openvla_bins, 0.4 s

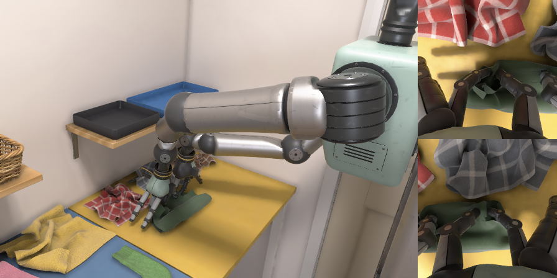R -109 199 1329, -18 87 46, 55 -30 78, 10, tips 0 -23 145, 23 102 129, 0 5 147, -23 102 129. L -178 243 1218, -18 86 47, 51 -33 79, 10, tips 0 25 145, 23 -102 129, 0 -3 147, -23 -100 132. Base. Camera 1549, 8 -91 -41

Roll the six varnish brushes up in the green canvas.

128 128 128 128 128 128 0 128 142 123 128 125 131 128 110 117 128 123 132 128 128 128 128 128 128 0 128 113 122 128 135 134 128 148 114 128 137 135 128 128 128
